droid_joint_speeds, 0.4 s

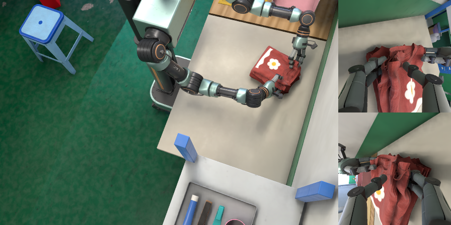R joints 23 -3 82 45 -77 96, 629 -49 100, 38 72 -58, 9 -65 -75, 32, tips 0 -25 145, 12 24 147, -12 24 146. L joints 48 0 45 47 -87 65, 666 70 99, 8 -73 -68, -45 -64 62, 33, tips 0 26 145, 12 -24 147, -12 -24 146. Torso joints 700. Base. Camera 587 -748 1695, -26 21 -94, 91 38 -16

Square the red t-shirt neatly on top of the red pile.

[0.00, 0.04, 0.02, 0.05, -0.04, 0.05, 0.65, 0.000, -0.013, 0.000, 0.000, 0.008, 0.000, 0.000, 0.012, 0.000, 0.06, 0.01, -0.07, -0.01, -0.02, 0.00, 0.65, 0.000, 0.014, 0.000, 0.000, -0.013, 0.000, 0.000, -0.014, 0.000, 0.000, 0.000, 0.000, 0.000]
